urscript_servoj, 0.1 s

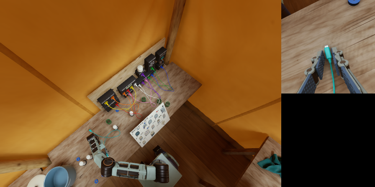R joints -45 80 -40 64 58 86 -172, 443 286 24, -54 11 -84, 20 98 0, 21. Torso joints 418. Base. Camera 199 -12 1453, 32 -25 -91, -68 -73 -3
servoj([-0.7835, 1.3898, -0.7009, 1.1233, 1.0091, 1.5003, -3.0016])
rq_move(216)
set_torso([0.418])
set_base([0.000, 0.000, 0.0000])

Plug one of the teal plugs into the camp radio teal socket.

servoj([-0.7858, 1.3876, -0.7010, 1.1270, 1.0081, 1.4979, -3.0018])
set_base([0.000, 0.000, -0.0001])
